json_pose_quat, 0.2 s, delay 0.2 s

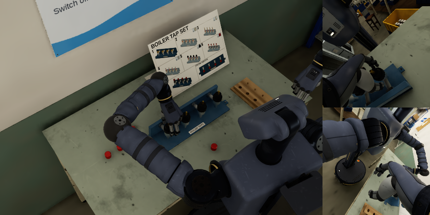R 231 -331 1092, 0 0 -100, -34 94 0, 53, tips 15 13 124, 24 81 125, 6 81 125, -10 40 66, -22 39 60. L 437 144 907, 0 1 -100, 99 11 0, 52, tips 15 -14 124, 24 -80 126, 6 -80 126, -10 -41 62, -21 -40 56. Base. Camera -253 512 2139, 53 -25 -81, -43 -90 0
{"right": {"position": [0.231, -0.331, 1.092], "rotation": [0.001, 0.173, -0.985, -0.002], "gripper": 0.053, "thumb": [0.015, 0.013, 0.124], "index": [0.024, 0.081, 0.125], "middle": [0.006, 0.081, 0.125], "ring": [-0.010, 0.040, 0.066], "little": [-0.022, 0.039, 0.060]}, "left": {"position": [0.437, 0.144, 0.907], "rotation": [0.001, -0.668, -0.744, -0.003], "gripper": 0.052, "thumb": [0.015, -0.014, 0.124], "index": [0.024, -0.080, 0.126], "middle": [0.006, -0.080, 0.126], "ring": [-0.010, -0.041, 0.062], "little": [-0.021, -0.040, 0.056]}, "base": [0.000, 0.000, 0.000]}

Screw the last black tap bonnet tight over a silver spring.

{"right": {"position": [0.230, -0.330, 1.092], "gripper": 0.054, "little": [-0.021, 0.039, 0.060]}, "left": {"position": [0.436, 0.145, 0.907], "rotation": [0.000, -0.301, -0.954, -0.003], "index": [0.024, -0.079, 0.126], "ring": [-0.010, -0.041, 0.065], "little": [-0.021, -0.039, 0.060]}}
